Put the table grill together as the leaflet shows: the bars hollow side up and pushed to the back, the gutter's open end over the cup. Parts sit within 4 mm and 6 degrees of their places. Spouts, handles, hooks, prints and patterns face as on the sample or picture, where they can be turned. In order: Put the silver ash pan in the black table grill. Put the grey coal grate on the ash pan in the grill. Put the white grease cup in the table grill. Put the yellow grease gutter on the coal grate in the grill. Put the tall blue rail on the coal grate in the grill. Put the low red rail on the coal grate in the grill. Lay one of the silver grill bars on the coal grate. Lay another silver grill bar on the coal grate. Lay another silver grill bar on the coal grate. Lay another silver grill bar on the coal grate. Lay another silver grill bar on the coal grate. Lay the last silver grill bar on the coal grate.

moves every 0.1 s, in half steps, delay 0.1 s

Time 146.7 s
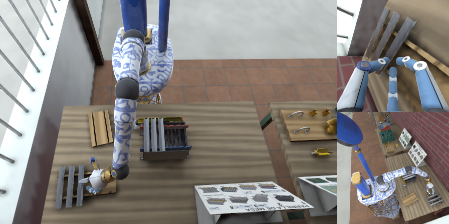C562 R416768294430570490570571510018t500483647i515508646m486509646e467675365

R480520497498500499500
R480520497
R484518498
R488512499
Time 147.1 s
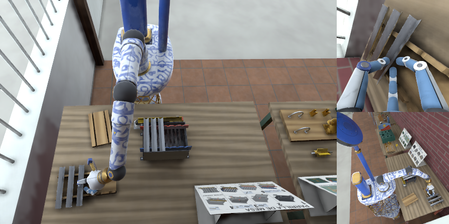C562 R412773294430571490570571509018t500483647i515508646m486509646e465679364

hold
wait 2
Rt500505500i496498500m503497500
hold
Rt500506500i496498500m504497500
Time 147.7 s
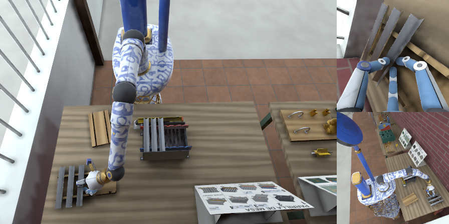C562 R411774294430571490570571509016t500484647i514508647m486508646e464680364

Rt500505500i496497500m504498500
Ri496497500m504498500
Rt500500499i496497500m504498500
Ri499500500m505497500
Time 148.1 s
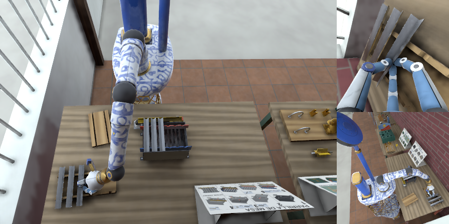C562 R411773294430570490570571509006t500489648i509505647m491506647e464680364

hold
Rt500510495i489494493m510494493
Rt500519491i479488485m519489485
Rt500525485i472484476m526485476
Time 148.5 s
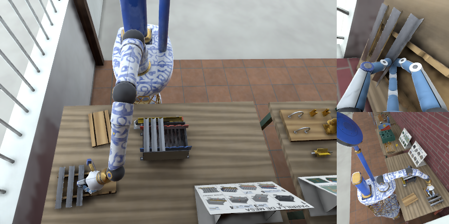C562 R411774294430571490570571509002t500489646i508504646m494504647e464680364

R500500500t500523486i473485478
Rm525485478
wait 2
R500488500
R502472501
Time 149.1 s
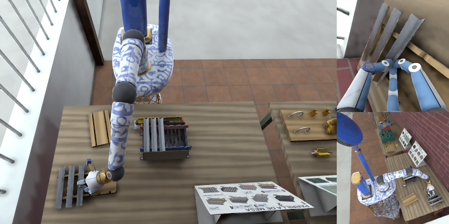C562 R411774293430570490570571509000t500491646i506504645m495504646e464680364

R503444500
R508422503
R534420519500502500500
R560432537
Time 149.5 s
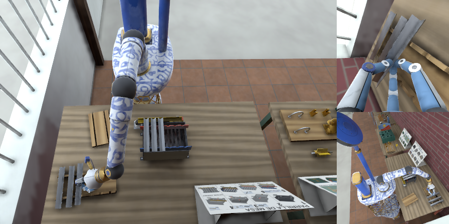C562 R412763294430571490570571509000t500492646i505504645m495504646e465671365

R578444546497502500500
R583454550
R587460550
R589464552500504500500
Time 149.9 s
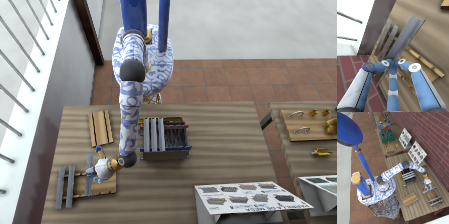C562 R427750303430571489570571507000t500492646i505504645m495504646e475654372

R591468553497504500500
R591470553
R589470552500502500500
R591470553498504499500
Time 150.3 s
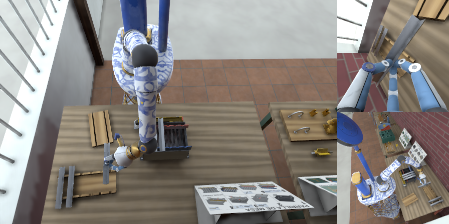C562 R447743314430570488570571505000t500492646i505504645m495504646e485644380

R588470553497504500500
R588468553
R591468553499502502500
R591470553
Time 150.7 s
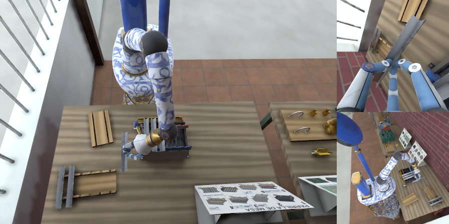C562 R466737326430570488571571503000t500492646i505504645m495504646e493637389

R591470553498502499500
R591472553498504499500
R591474553497504500500
R593480553
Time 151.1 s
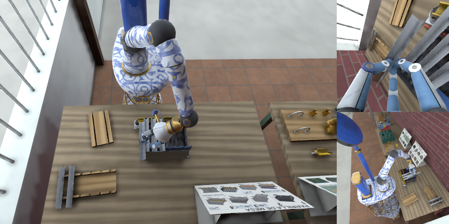C562 R485730337430570487571571500000t500492646i505504645m495504646e499633397

R592490554499502502500
R591504553497502500500
R575528543
R555548533500502500500
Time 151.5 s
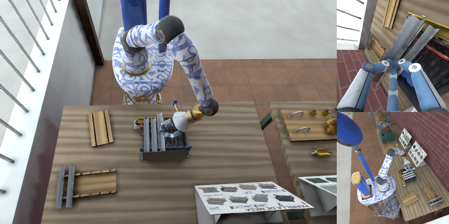C562 R506728349430570487570571498000t500492646i505504645m495504646e507633403

R532554520
R515548509
R503534502
R500520500
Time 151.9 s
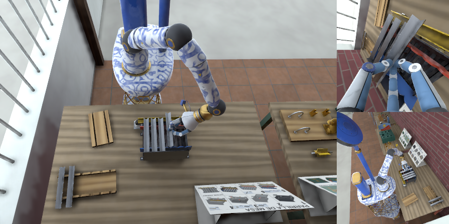C562 R514739353429569487570571497000t500492646i505504645m495504646e514641401

R500510500
hold
hold
hold
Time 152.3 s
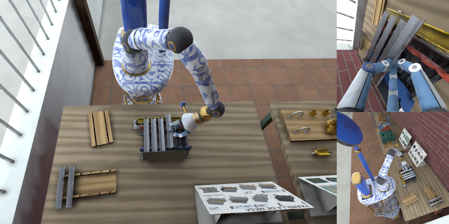C562 R514742353429570487570571497000t500492646i505504645m495504646e515642400

hold
R499508494
R499516489500500503500
R500522487
R501522488502498501500
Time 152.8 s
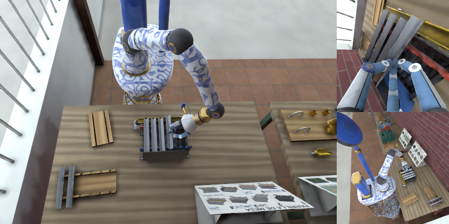C562 R514744352429569487570571497000t500492646i505504645m495504646e516644399

R502518494
R504512498500500500500
hold
hold
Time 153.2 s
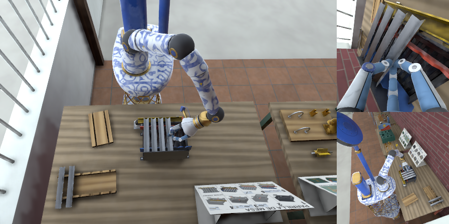C562 R514748351428569487569572498000t500491646i505504645m495503646e517648397

R502504501t500517490i480488484m519488484
Rt500506497i493496496m507496496
Rt500499500i500501500m500501500
Rt500499500i501501500m499501500
Rt500499500i501501500m499501500
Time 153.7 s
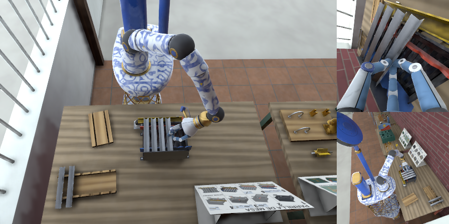C562 R515748351428569487569572498002t500489647i507504646m494504646e517648398

R500502500t500499499i502501499m499501499
Rt500497500i504502500m495503500
Rt500496499i504502500m495503500
Rt500496500i504502501m495502501
Rt500497500
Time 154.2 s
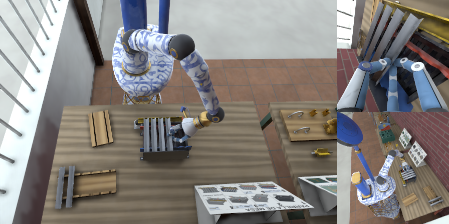C562 R515748351428569487569572498010t500485646i510506646m490506646e518648397

Rt500499501
hold
hold
R509492502t500498500i502501500m498501500
R515478504
